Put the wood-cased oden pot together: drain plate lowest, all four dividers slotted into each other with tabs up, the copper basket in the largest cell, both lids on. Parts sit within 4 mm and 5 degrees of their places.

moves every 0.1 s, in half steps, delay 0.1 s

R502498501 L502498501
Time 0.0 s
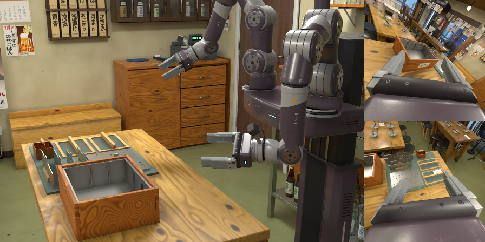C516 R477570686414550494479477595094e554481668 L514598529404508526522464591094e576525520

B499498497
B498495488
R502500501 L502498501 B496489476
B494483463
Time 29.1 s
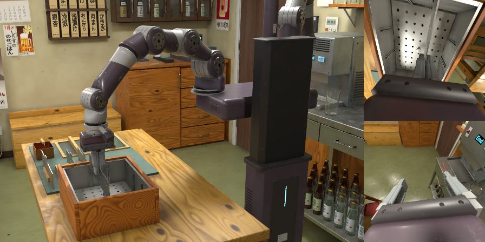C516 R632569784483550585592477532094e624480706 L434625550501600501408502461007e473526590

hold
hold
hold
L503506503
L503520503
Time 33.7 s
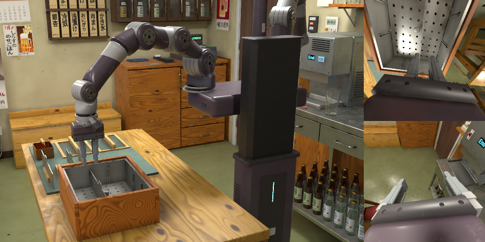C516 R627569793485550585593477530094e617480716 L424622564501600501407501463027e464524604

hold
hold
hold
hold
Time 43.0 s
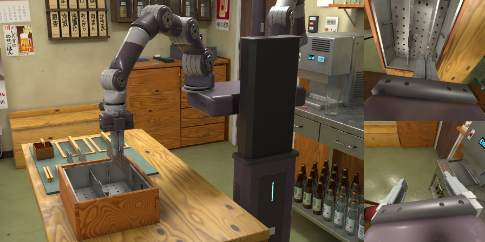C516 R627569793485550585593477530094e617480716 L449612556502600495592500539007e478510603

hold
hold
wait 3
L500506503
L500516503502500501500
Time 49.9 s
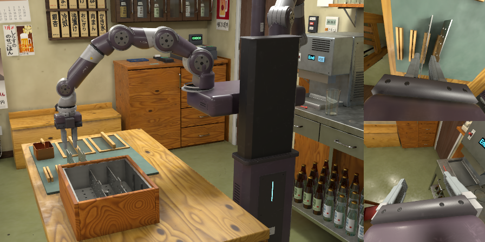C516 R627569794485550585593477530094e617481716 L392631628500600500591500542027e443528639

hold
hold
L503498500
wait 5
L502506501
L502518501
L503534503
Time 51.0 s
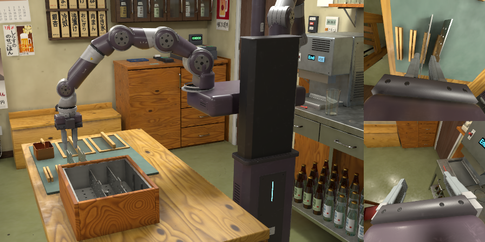C516 R627569794485550585593477530094e617481716 L392633628500600500591500542027e443528639

L502544504
L500544503500500500500
L500538500
L503528500
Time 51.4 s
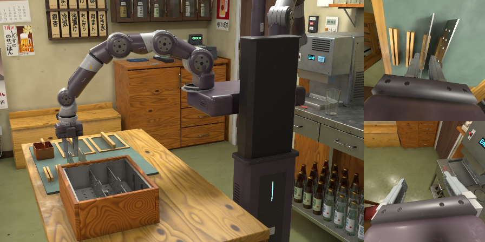C516 R627569794485550585593477530094e617481716 L392642628501600500591499542027e441535639

L503518500
L503508500
hold
hold
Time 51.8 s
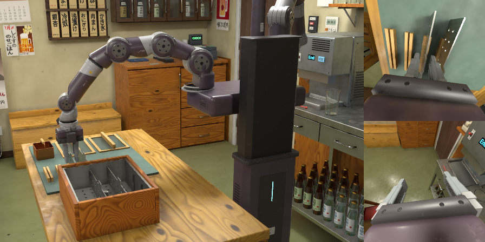C516 R627569794485550585593477530094e617481716 L392646628501600500591499542027e440539638

L500498500500500500474
hold
hold
hold
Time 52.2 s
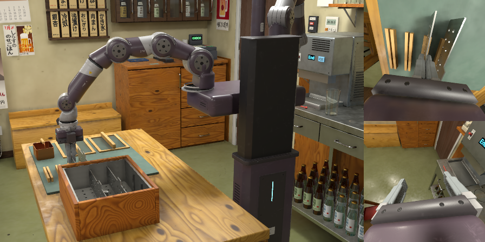C516 R627569794485550585593477530094e617481716 L392646628501600500591499542006e440539638

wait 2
L502484501
L503468500
L503442500
L507418495500504500500
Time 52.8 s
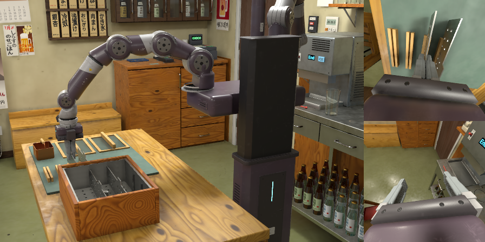C516 R626569794485550585593477530094e617481716 L392642628501600500591499542006e441536638

L512392482500514500500
L522380461498526499500
L538390432498544499500
L553414407497560497500
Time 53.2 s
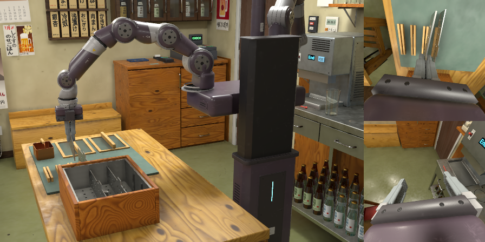C516 R627569794485550585593477530094e617481716 L395620622500600499596500529006e446521637

L563448392497570497500
L570474387496574499500
L575486383496578499500
L581490386494578501500
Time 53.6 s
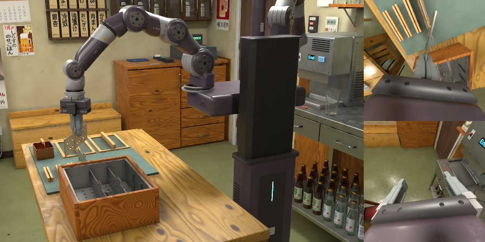C516 R627569794485550585593477530094e617481716 L408611600499600498598500479006e456511627

L584494388494578501500
L585494394496574499500
L581494401496570499500
L576494415496566502500
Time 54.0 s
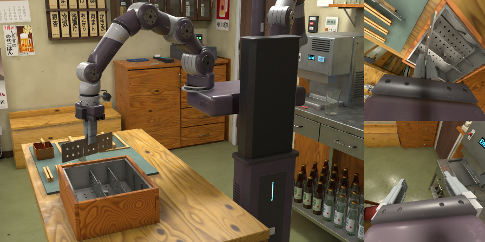C516 R627569794485550585593477530094e617481716 L425610577497600498572500431006e466508615

L564498431496554502500
L550504448497542500500
L533510470498526499500
L517512486498514499500
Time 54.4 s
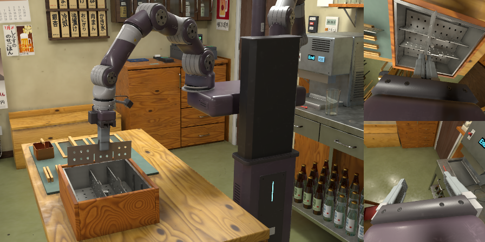C516 R627569793485550585593477530094e617481716 L437611564495600498543501410006e474509607

L507508495
hold
hold
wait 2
L500496503
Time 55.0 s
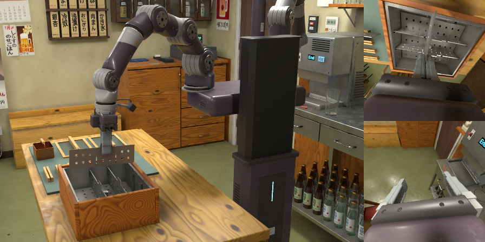C516 R627569794485550585593477530094e617481716 L438613562495600498540500408006e474510605

L499496504
hold
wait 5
L499508502
L497520503
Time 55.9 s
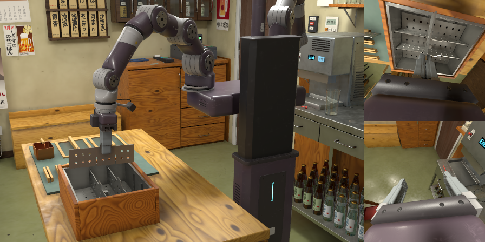C516 R627569794485550585593477530094e617481716 L438613563495600498540500408006e474510605

L495528503
L496530502
L500526503
L503518503
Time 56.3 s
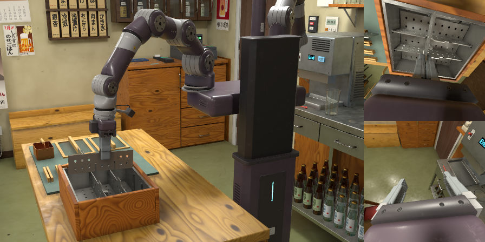C516 R627569794485550585593477530094e617481716 L437618563495600498540500408006e472514604

L505510504501500498500
L506506505
L503508503502500494500
L499512502504500493500
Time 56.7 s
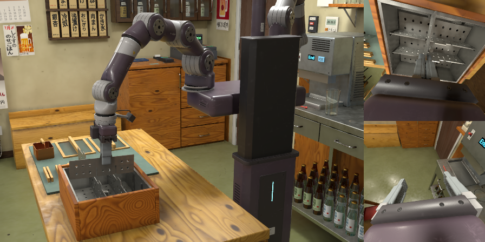C516 R627569794485550585593477530094e617481716 L437622563496600499540500408006e472516603

L499516502502500494500
L499516502
L499514502
L499512502
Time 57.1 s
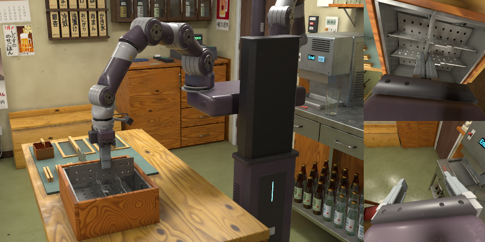C516 R627569793485550585593477530094e617481716 L437626563500600500540500408006e470520601

hold
hold
hold
hold
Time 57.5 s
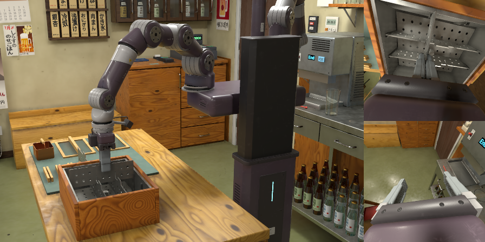C516 R627569793485550585593477530094e617481716 L437628563500600500540500408006e469522601

L502506501
L502520501
L500536503
L500546503
L502546501
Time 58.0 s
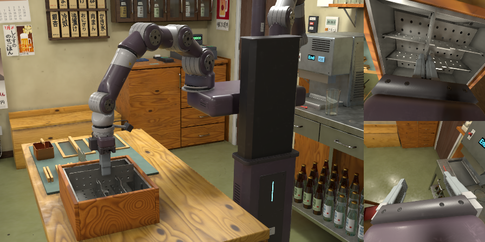C516 R627569794485550585593477530094e617481716 L437632563500600500540500408006e469525600

L502538501
L500524503
L500512503
hold
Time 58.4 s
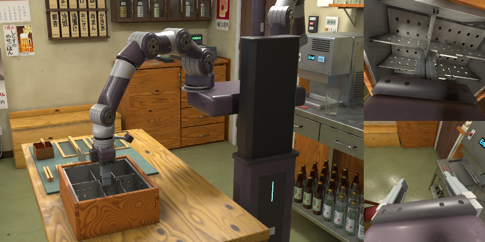C516 R627569793485550585593477530094e617481716 L437641563500600500540500408006e467531598

hold
hold
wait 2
L502500501500500500520
hold
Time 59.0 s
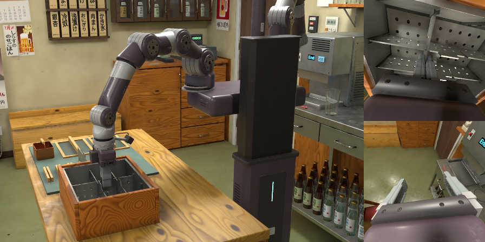C516 R627569794485550585593477530094e617481716 L437641563500600500540500408006e467532598

hold
hold
hold
hold
L500486503
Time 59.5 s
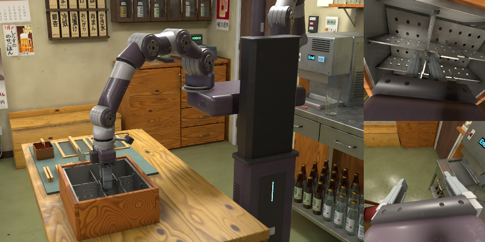C516 R627569794485550585593477530094e617481716 L437642563500600500540500408026e467532598

L500472503
L500450503
L498432506499504502500
L484420523493518505500
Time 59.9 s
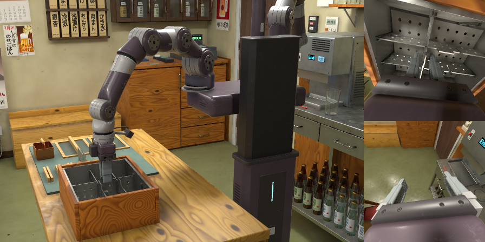C516 R627569793485550585593477530094e617481716 L437634563500600500539500408026e468528599

L469424544487534510500
L457450555475544518500
L452480561466548526500
L447498570467552525500
